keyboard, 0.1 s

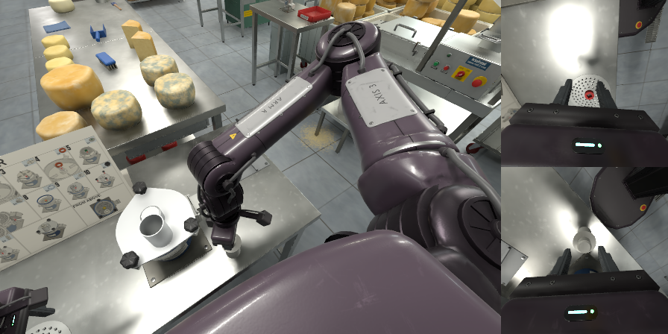R -53 568 212, 0 100 0, -12 0 -99, 52. L -433 568 12, 0 100 1, 36 0 -93, 47. Base. Camera 709, 0 79 61, 100 0 0

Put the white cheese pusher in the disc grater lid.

R> d1
